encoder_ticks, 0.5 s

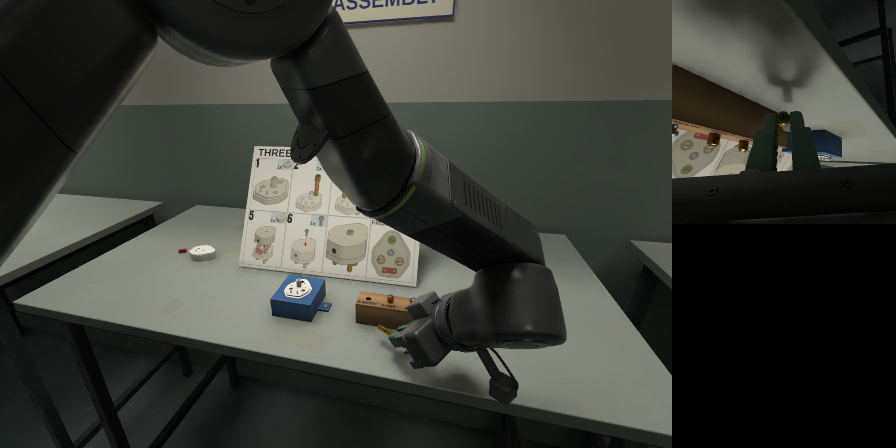R joints 44 62 62 50 72 48, 565 -314 42, 44 59 -68, -87 48 -15, 11. Torso joints 500. Base. Camera 130 -383 417, 86 34 -39, 36 -93 -3
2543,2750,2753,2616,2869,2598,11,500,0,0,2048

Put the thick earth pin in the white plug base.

2525,2659,2809,2600,2810,2113,0,500,0,0,2048
